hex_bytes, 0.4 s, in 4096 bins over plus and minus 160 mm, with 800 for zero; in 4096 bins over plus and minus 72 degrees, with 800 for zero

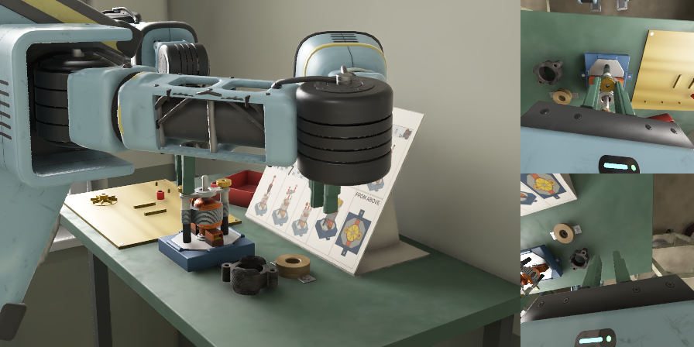R 96 338 1019, 0 100 0, 53 0 -85, 22. L -130 368 1210, -1 100 0, -38 0 92, 25. Base. Camera 500, 0 28 96, 100 0 0

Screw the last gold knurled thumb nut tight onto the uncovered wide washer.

800800800800800800CCF8088008037FD7FFAD2DEB800800800
